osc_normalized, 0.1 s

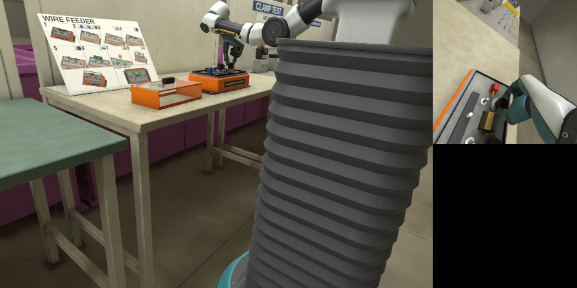R 568 -334 966, 0 0 -100, -18 -98 0, 12, tips 14 28 124, 15 65 125, 7 45 62, -10 43 56, -22 42 51. Base. Camera -147 739 1089, 54 -75 -38, -80 -60 6

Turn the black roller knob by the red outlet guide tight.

[0.000, 0.000, 0.000, 0.000, 0.000, 0.111, 0.72, 0.002, -0.014, 0.001, -0.008, 0.014, 0.001, 0.000, 0.000, 0.000, 0.000, 0.000, 0.000, 0.000, 0.000, 0.000, 0.000, 0.000, 0.000]
